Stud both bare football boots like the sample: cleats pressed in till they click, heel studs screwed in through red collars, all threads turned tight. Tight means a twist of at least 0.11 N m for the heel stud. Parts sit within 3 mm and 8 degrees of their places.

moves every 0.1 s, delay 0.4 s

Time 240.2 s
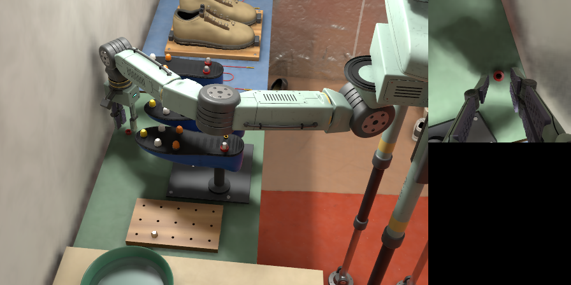C545 R435770539500600500412500548035e501704477

R500504500
hold
hold
R500499500500500500481
hold
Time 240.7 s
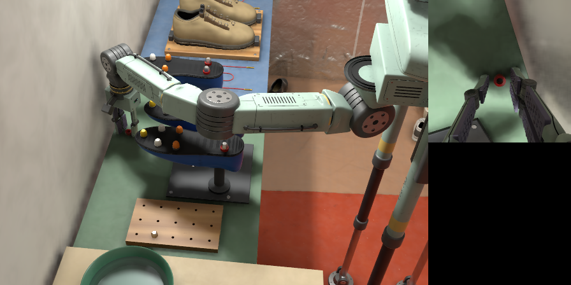C545 R435775538500600500412500548034e501706476

R500500500
hold
hold
hold
hold
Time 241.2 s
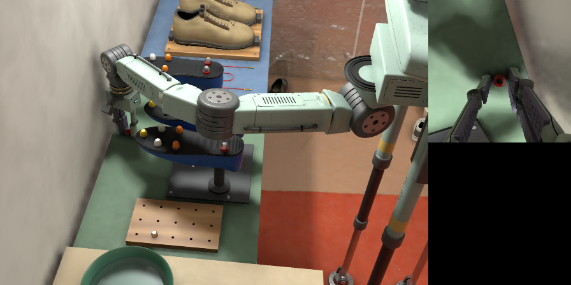C545 R436775538500600500412500548029e501707476

R500500500500500500496
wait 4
R500494500
R500486500
R500472500501498500500e501484501
R500461500500495500500e503478502
R499450499500493500500e504474504
R501445500500491500500e504474506
